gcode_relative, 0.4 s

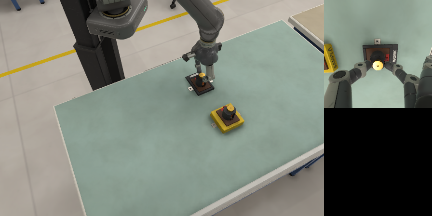R 507 -143 78, 0 0 -100, -63 78 0, 34, tips 0 -29 175, 30 120 161, 0 28 178, -30 122 159. Base. Camera 573 -876 912, -18 51 -84, 95 30 -3

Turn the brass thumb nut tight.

G91 G1 X-0.1 Y-0.4 Z0.3 A0.0 B0.0 C1.5 S24.3
M100 (thumb) 0.0 6.8 1.1
M100 (index) 0.0 0.6 0.1
M100 (middle) 0.0 -7.7 0.1
M100 (ring) 0.0 -1.0 1.0
